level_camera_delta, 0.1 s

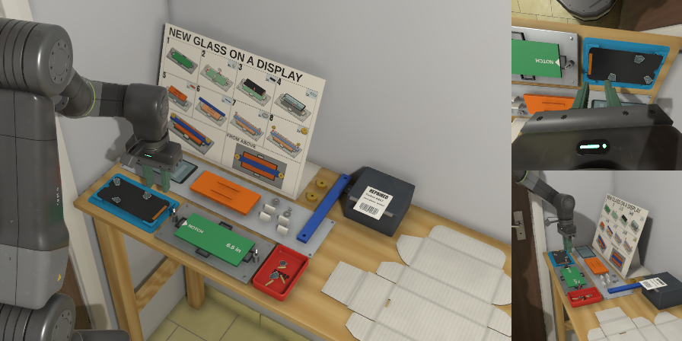R -196 983 971, 0 100 0, -94 0 35, 28. Camera 1051, 2 69 72, 100 -2 0

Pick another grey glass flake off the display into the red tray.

R475515516500509501500
